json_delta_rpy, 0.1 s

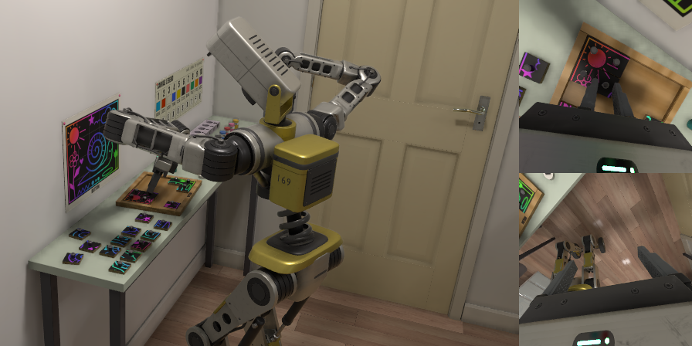R 269 -300 257, 0 0 -100, 0 -100 0, 110. L 456 92 47, 27 26 -93, 69 -72 0, 26. Base. Camera -942 1292 904, 57 -72 -39, -76 -65 9

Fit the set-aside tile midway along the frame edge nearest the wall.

{"left": {"position": {"x": -6.5, "y": 7.2, "z": 7.9}, "rotation": {"roll": -0.8, "pitch": 0.6, "yaw": 2.2}}}
